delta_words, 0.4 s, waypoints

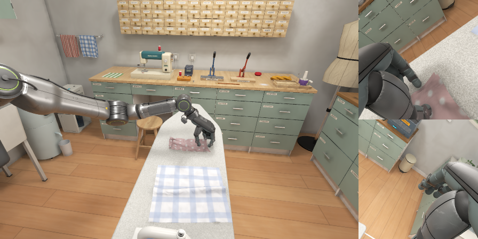R 51 -99 209, 0 100 0, 99 0 -14, 114, tips 18 -13 147, 25 124 148, 5 125 149, -15 125 145, -33 123 122. L 136 571 774, 0 100 0, -99 0 14, 20, tips 18 -30 148, 18 -83 150, 8 -52 88, -12 -48 79, -26 -46 71. Camera 1469, 0 48 88, 100 -1 0

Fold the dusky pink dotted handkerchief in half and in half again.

R away 1 tipaway 0 L left 8 down 4 away 2 tipaway 0 close 12t500493500i500510500m500500500r500500500l500500499
